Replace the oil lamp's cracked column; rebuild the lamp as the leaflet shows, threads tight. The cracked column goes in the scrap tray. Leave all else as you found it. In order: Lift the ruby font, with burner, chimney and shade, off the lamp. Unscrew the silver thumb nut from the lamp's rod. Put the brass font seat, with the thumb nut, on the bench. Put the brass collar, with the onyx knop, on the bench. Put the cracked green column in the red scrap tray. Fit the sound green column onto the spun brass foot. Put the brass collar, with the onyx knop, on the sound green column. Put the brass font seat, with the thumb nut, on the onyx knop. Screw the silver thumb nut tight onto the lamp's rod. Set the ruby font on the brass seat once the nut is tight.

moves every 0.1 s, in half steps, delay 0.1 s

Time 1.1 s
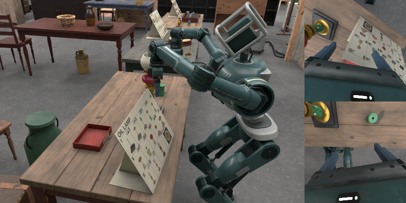C528 R541635624500600500495501600110e591596679 L511631532500600500505500400110e550586469

hold
R500496500 L500496500
R500488500e500488500 L500488500e500488500
R500478500e500476500 L500478500e500476500
R500468500e500466500 L500468500e500466500
R500458500e500460500 L500458500e500460500
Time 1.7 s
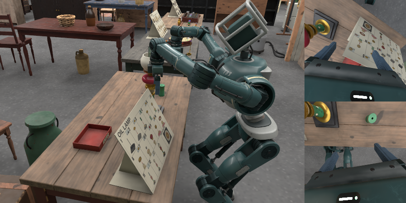C528 R541631624500600500495500600110e591593679 L511627532500600500505500400110e550584469

R500448500e499454499 L500448500e501454501
R500448500e499454499 L500448500e501454501
R500454500e500456500 L500454500e500456500
R500456500e500456500 L500456500e500456500
R500458500e500456500 L500458500e500458500
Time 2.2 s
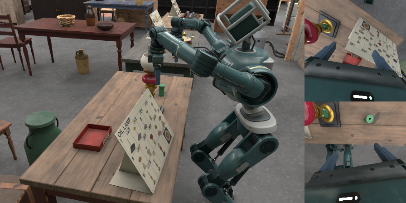C528 R541618624500600500495500600110e591581678 L511614532500600500505500400110e551572469

R500460500e500458500 L500460500e500458500
R500460500e500458500 L500460500e500458500
R500458500e500458500 L500458500e500458500
R500458500e500458500 L500458500e500458500
R500458500e500458500 L500458500e500458500
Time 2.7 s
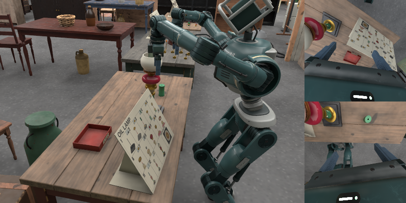C528 R541607624500600500495501600110e591569678 L511602532500600500505500400110e551560469

R500458500e500458500 L500458500e500458500
R500460500e500460500 L500460500e500460500
R500460500e500460500 L500460500e500460500
R500460500e500460500 L500460500e500460500
R500460500e500460500 L500460500e500460500
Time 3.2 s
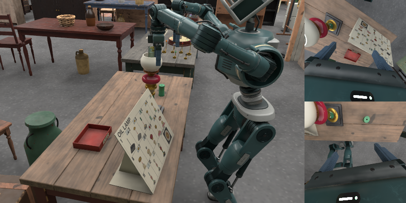C528 R541596624500600500495500600110e591558678 L511591532500600500505500400110e551549469

R500462500e500462500 L500462500e500462500
R500466500e500464500 L500466500e499464499
R500472500e500466503 L500472500e497466497
R500484500e500476503 L500482500e500474497
R500494500
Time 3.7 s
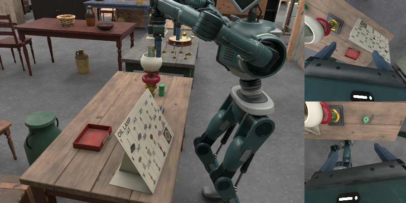C528 R541586624500600500495501600110e591548679 L511582532500600500505500400110e550539469

L500500500
hold
hold
hold
R500500500 B500499498
B502497490
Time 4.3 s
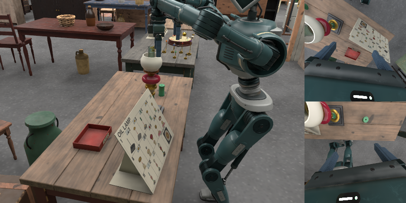C528 R541586624500600500495500600110e591547679 L511582532500600500505500400110e550537469

B506492477
B510487462
B512482449
B514479439
B515476433
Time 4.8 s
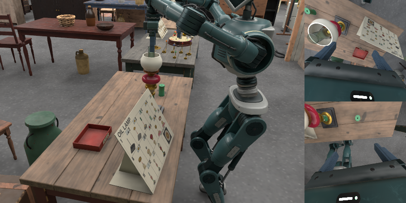C528 R548586644500600500511500599110e606547690 L504582557500600500489500401110e533537489

B516474428
B516474427
B516475429
B515478435
B513481444
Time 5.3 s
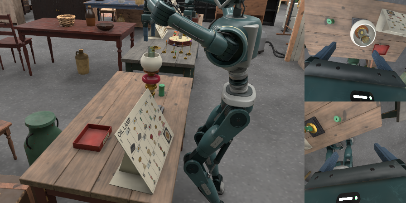C528 R565586673500600499534501594110e630547702 L501582599500600500466500406110e515537522

B510484455
B507489468
B504494482
hold
hold
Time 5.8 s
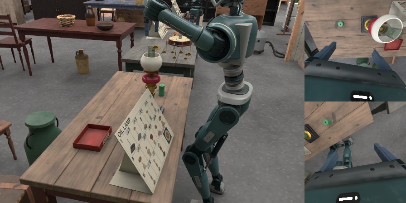C528 R577586686500600499546501589110e647547707 L504582621500600500454500411110e507537547

hold
hold
hold
R489506492499496504475 L489496492500502500460
R474514481497492509500e487510507 L477490481500504500460
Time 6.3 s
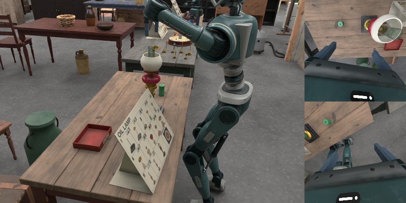C528 R576586685500600499546501589110e647547707 L504582620500600500454500411110e507537546

R453528463495488517500e479506507 L458486462500506500460
R434540450490482524500 L441484446500506500460
R424544440491478527500 L434488430500506500460
R420544436491478530500 L437498422500506500468
R418546435489478531500 L444510417500506500500
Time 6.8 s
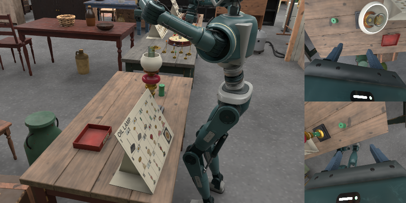C528 R561596673482598491530514594085e641547709 L490579607500600500449500414069e505539537

R418546435489476531500e451494502 L449518414499506501500
R418546435489476531500e445496499 L458528412499506501500e503520425
R420544433488476533500e441504501 L465536410e507524424
R423544430488474533500e436512502 L472542411500504500500e509530425
R425544428488474536500e432518501 L476548413499506499500e512534425
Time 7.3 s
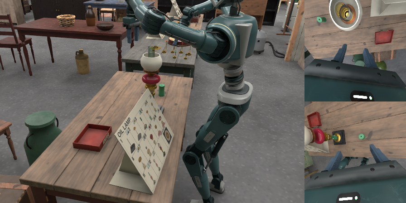C528 R539608655459588475503529596085e626546709 L478586583500600500445500417050e505545517

R430544426488474536500e431526500 L483554414499506499500e517536428
R434544425486472537500e429534495 L487558415500506500500e522538429
R442538427488470538500 L492560417500506500500e526538430
R451532433486470540500 L495560419500506500500
R461526440486470540500 L496560424499506501500
